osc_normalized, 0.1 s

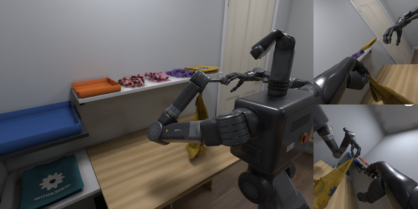R 394 -266 1182, 28 67 -69, 9 69 72, 60, tips 15 9 124, 21 84 126, 4 85 126, -13 85 121, -27 86 109. L 379 7 1206, 39 -35 -85, -64 57 -52, 0, tips 15 -47 121, 21 -58 126, 4 -54 123, -12 -52 122, -28 -55 109. Base. Camera -305 694 1493, 81 -47 -35, -52 -85 -5

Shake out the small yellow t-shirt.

[0.000, 0.015, -0.017, -0.003, 0.017, -0.014, -0.26, 0.000, 0.000, 0.000, 0.000, 0.000, 0.000, 0.000, 0.000, 0.000, 0.000, 0.000, 0.000, 0.000, 0.000, 0.000, 0.015, 0.030, 0.100, -0.016, -0.020, -0.006, 1.00, 0.000, 0.000, 0.000, 0.000, 0.000, 0.000, 0.000, 0.000, 0.000, 0.000, 0.000, 0.000, 0.000, 0.000, 0.000, 0.000, 0.000, 0.000]
